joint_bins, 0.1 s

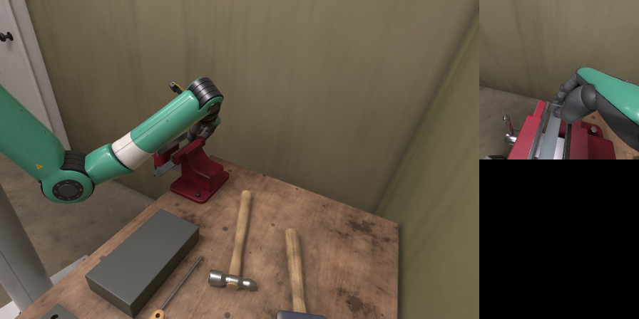R joints -62 19 105 37 -104 -10, 186 530 996, -41 -14 -90, -13 99 -9, 1, tips 22 46 154, 35 66 155, 9 69 154. Camera 761 -14 1454, -48 68 -55, 78 62 8

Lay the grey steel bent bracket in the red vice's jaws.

128 129 129 128 127 129 9 128 127 128 128 129 128 128 129 128
